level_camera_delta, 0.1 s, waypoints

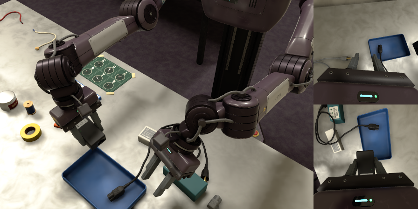R -173 652 488, 22 97 -7, -70 11 -70, 48. L -7 650 345, -48 82 -31, -56 -2 83, 40. Camera 780, 0 74 67, 100 0 0

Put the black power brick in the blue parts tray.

R499499500500500500490 L498501501500501499500
